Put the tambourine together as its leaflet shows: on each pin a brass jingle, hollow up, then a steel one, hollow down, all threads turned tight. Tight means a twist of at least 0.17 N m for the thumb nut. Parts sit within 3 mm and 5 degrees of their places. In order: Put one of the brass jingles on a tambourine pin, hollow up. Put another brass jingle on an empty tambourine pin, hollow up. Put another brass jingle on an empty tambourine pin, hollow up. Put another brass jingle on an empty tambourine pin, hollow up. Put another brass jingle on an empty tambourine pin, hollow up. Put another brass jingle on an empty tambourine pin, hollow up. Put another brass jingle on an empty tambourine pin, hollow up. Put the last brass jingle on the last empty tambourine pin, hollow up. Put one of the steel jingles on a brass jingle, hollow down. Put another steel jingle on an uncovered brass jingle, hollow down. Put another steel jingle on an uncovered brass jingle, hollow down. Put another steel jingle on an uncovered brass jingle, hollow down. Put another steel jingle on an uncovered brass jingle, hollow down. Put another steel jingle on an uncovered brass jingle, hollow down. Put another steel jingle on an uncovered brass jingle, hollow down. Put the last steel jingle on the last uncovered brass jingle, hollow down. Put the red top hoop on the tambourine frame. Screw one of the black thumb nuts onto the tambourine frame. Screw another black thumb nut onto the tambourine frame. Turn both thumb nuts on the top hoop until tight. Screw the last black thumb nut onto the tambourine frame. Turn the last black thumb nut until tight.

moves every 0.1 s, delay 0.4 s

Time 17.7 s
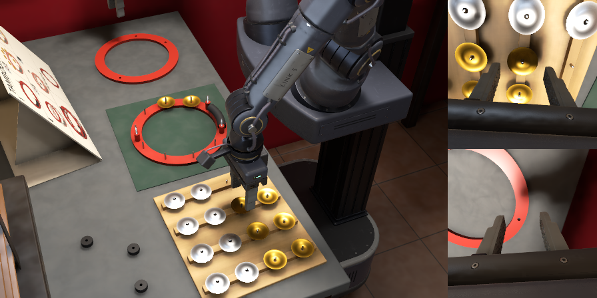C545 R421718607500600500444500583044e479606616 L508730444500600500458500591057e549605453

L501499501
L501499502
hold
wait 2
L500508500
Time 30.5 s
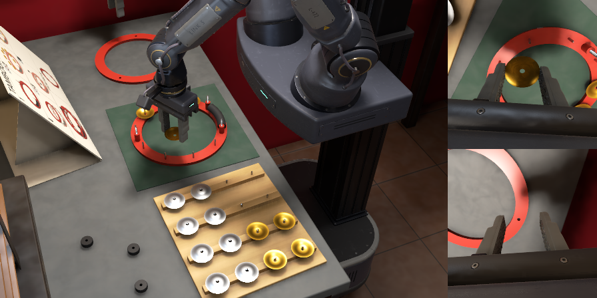C545 R421718607500600500444500583044e479606616 L467724488501600500421501561044e518608472

L479500514500490501500e486512510
L489499507500494500500
hold
hold
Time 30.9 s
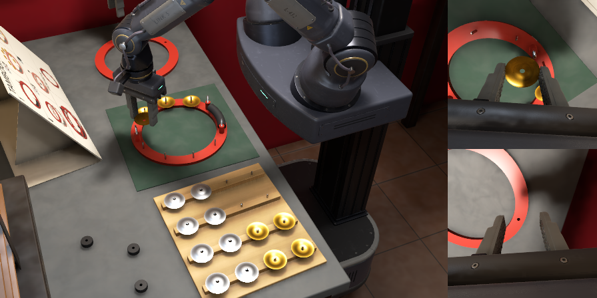C545 R421718607500600500444500583044e479606616 L449724500501600500412501547044e505614482

L502499499501500501500
hold
hold
hold
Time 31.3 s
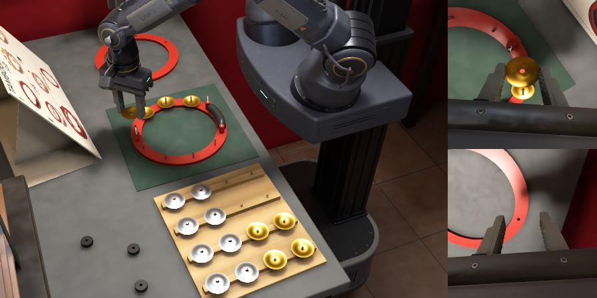C545 R421718607500600500444500583044e479606616 L443724504501600499407501537044e501617485

hold
hold
L502500499
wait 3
L502509502
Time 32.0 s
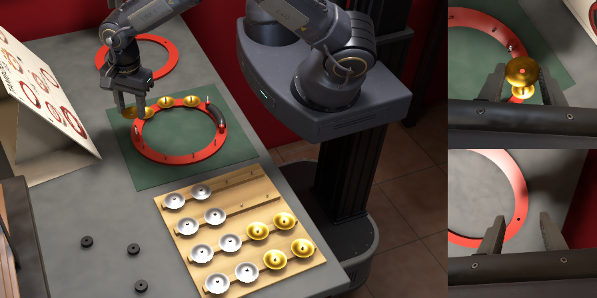C545 R421718607500600500444500583044e479606616 L443724504500600500407500537044e502617484

L503520505
L503526505
L502526503
L502523501
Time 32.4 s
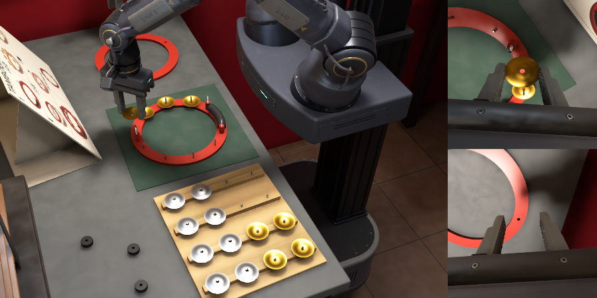C545 R421718607500600500444500583044e479606616 L443725504500600500407500537044e502617484

L502517499499500500513
L501509499
hold
hold
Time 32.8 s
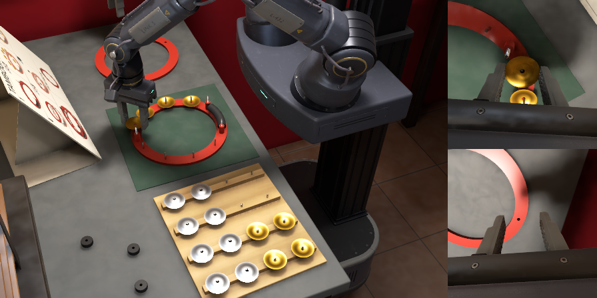C545 R421718607500600500444500583044e479606616 L444734506500600500407500538044e498621486

hold
hold
L501497500
L501488500
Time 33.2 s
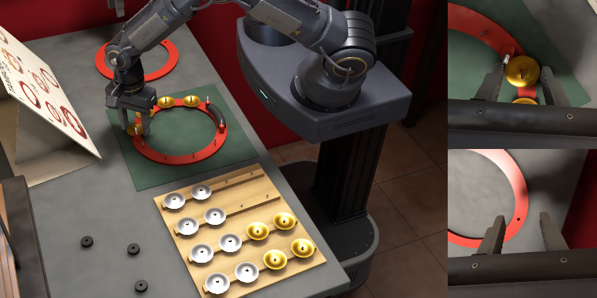C545 R421718607500600500444500583044e479606616 L444739506500600499407501538055e495624487

L502477499501501500500
L508467492501504500500
L515466484500508500500
L525475473500510500500
L533489465500510500500
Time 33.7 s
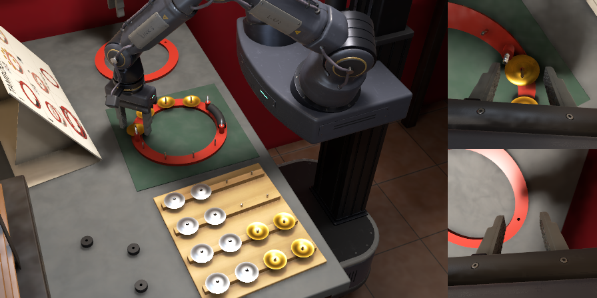C545 R421718607500600500444500583044e479606616 L444737506500600499407500537057e496623487

L537497460500510500500
L537499460500510500500e526490471
L538500458500510500500
L537500459500510500500
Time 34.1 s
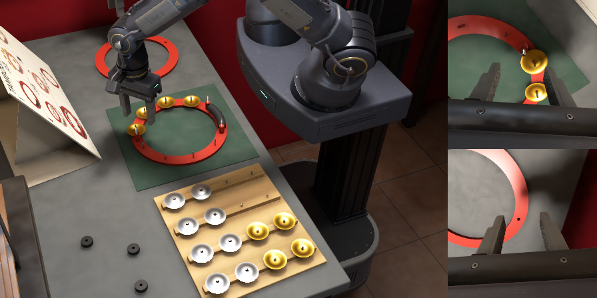C545 R421718607500600500444500583044e479606616 L450725500500600500411500546057e506614481

L537500460500510500500
L538499459499510500500
L538499459499510499500
L537499460500510499500
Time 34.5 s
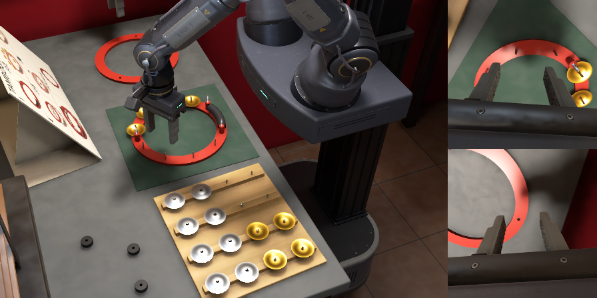C545 R421718607500600500444500583044e479606616 L465724483499600500419499559057e518609469

L538500459500510500500
L537500460500510500500
L537500460500510500500
L537499460500510500500
